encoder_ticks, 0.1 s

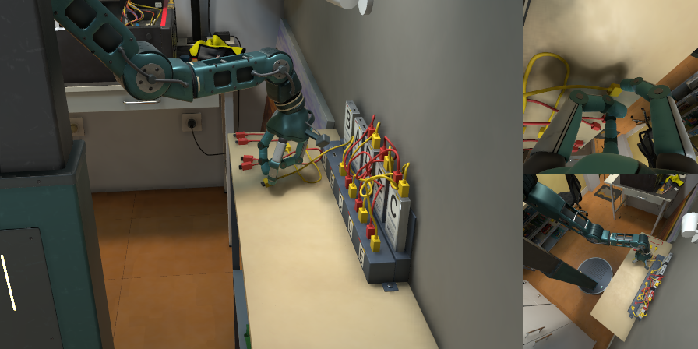R joints 69 31 59 -6 -66 -166, 246 -447 26, -5 26 -97, -14 96 26, 27, tips 0 15 120, 22 13 153, -22 13 152. Torso joints 720. Base. Camera -957 -283 688, 87 -10 -48, -11 -99 0
2834,2405,2719,1976,1294,157,27,0,15,120,22,13,153,-22,13,152,720,0,0,2048

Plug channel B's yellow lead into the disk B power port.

2834,2413,2685,1974,1321,163,27,0,15,119,23,12,152,-22,13,152,720,0,0,2048
